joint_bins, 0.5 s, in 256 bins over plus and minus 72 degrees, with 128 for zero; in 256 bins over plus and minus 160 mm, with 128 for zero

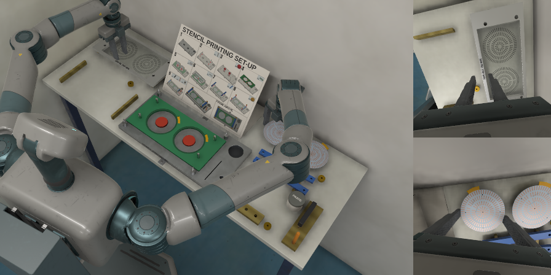R joints 95 39 -109 67 -80 77 -128, 737 -374 32, 0 0 -100, -44 -90 0, 127. L joints 94 37 -94 61 -86 90 -80, 756 368 110, -1 0 -100, 97 -23 -1, 38. Torso joints 682. Base. Camera -203 -545 1339, 50 26 -83, 46 -89 0

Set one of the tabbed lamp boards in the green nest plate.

128 128 128 128 128 128 128 243 128 128 128 126 128 128 128 75 128 128 128 128
